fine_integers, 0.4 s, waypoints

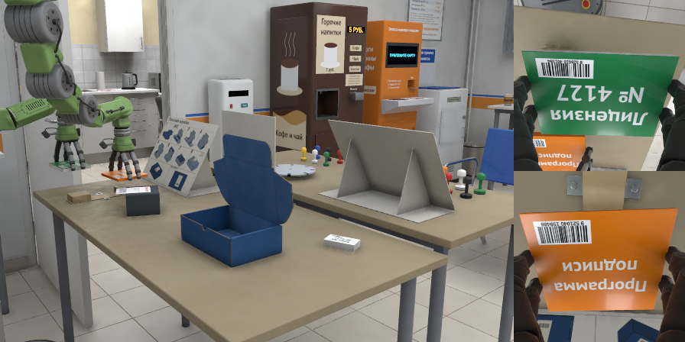R 527 41 79, 1 0 -100, 18 98 0, 126, tips 18 -77 144, 18 77 144, -18 78 144, -18 -77 145. L 373 168 126, 0 0 -100, 18 98 0, 126, tips 18 80 143, 18 -80 143, -18 -80 143, -18 80 143. Base. Camera -661 -1531 510, 77 60 -22, 61 -79 0
52720,4149,7866,2897,31224,-46,12610,1820,-7674,14446,1842,7742,14434,-1842,7762,14428,-1842,-7674,14471,37254,16753,12561,-2865,-31281,24,12610,1831,7983,14285,1842,-7994,14322,-1842,-8038,14255,-1842,7992,14297,0,0,0

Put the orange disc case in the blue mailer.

49016,-2959,12928,3210,31254,-57,12318,1820,-6688,14778,1842,6074,14971,-1842,5982,15020,-1842,-5750,15026,37335,15826,12620,-3002,-31264,45,12610,1831,6709,14759,1842,-6024,15007,-1842,-6548,14787,-1842,6236,14926,-3,2,-1
